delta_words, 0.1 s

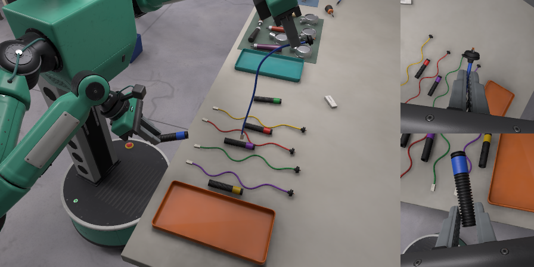R -116 601 565, 61 79 4, 2 4 -100, 20. L 194 335 590, 48 88 -2, 3 -3 -100, 4. Camera 768, 0 72 69, 100 0 0

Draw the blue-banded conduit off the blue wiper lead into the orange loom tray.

R right 2 down 4 near 21 cw 3 tipleft 1 close 20 L left 42 down 29 near 9 cw 2 close 4
